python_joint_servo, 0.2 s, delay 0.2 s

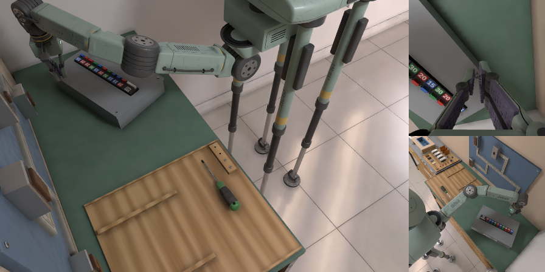R joints -2 115 95 63 65 97 -133, 748 -323 136, -1 1 -100, 94 -33 -1, 7. Torso joints 560. Base. Camera 792 680 923, -32 -51 -80, -84 54 -1
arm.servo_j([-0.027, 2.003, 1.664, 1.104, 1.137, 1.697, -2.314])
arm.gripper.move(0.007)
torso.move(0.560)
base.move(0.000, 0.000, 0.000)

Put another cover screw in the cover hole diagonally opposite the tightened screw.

arm.servo_j([0.288, 1.946, 1.774, 0.710, 1.172, 1.723, -2.589])
arm.gripper.move(0.000)
